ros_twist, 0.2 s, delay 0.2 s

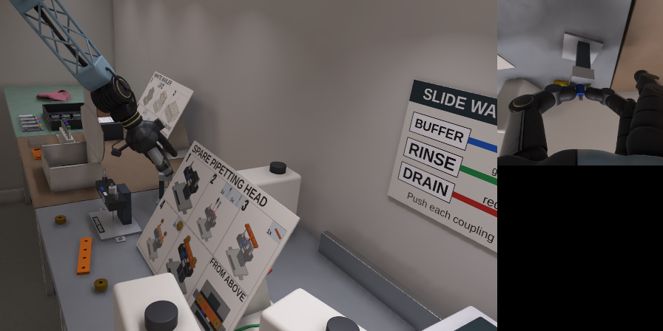R 882 98 100, 56 -5 -82, 9 100 0, 13, tips 0 -18 157, 30 102 173, 0 18 159, -30 102 173. Camera 636 -1048 592, 38 85 -37, 92 -37 8

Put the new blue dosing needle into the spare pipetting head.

twist: {linear: {x: 0.000, y: 0.002, z: 0.161}, angular: {x: 0.00, y: 0.00, z: 0.00}}
gripper: {position: 0.009}
thumb: {thumb_x: 0.000, thumb_y: 0.000, thumb_z: 0.000}
index: {index_x: 0.000, index_y: 0.000, index_z: 0.000}
middle: {middle_x: 0.000, middle_y: 0.000, middle_z: 0.000}
ring: {ring_x: 0.000, ring_y: 0.004, ring_z: -0.007}
